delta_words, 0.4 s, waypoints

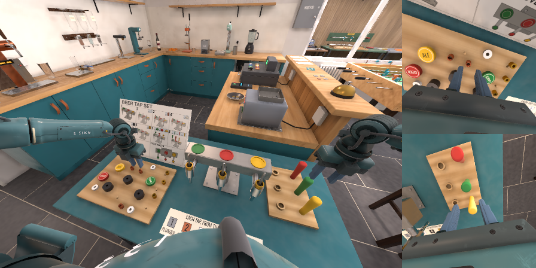R 413 406 254, -1 100 0, 96 0 -29, 46. L -296 508 387, 1 100 -1, 98 -1 -22, 28. Base. Head 11 40. Camera 592, 0 64 77, 100 0 0

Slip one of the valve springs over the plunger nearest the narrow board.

R left 1 tipaway 0 L down 46 near 1 B500500500
